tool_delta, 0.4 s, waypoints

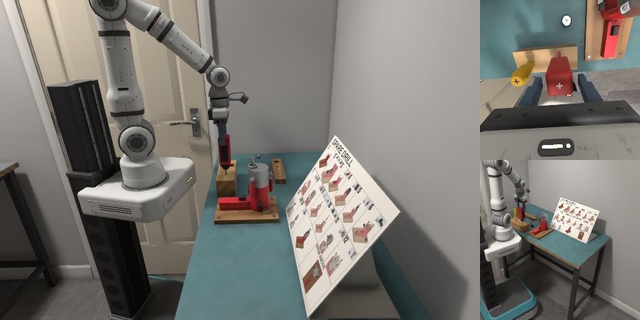R -80 349 1015, 0 100 0, -3 0 -100, 62. Camera 564, -2 39 92, 100 5 0

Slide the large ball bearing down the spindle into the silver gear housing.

R521452462500500500473
